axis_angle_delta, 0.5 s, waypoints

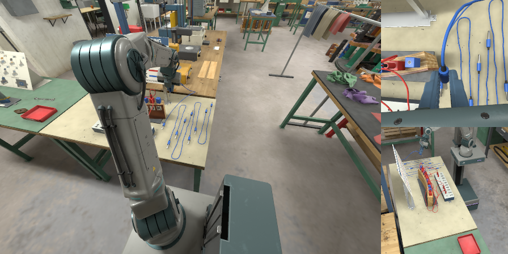R 203 -566 263, 18 -39 -90, -98 -12 -15, 12. Base. Head -77 47. Camera -59 72 680, 15 -66 -73, -97 -22 0

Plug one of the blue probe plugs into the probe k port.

position: 7.3 1.3 1.5; rotation: -0.99 0.06 0.11 21.3; gripper: 0.0
base: 0.0 0.0 0.0
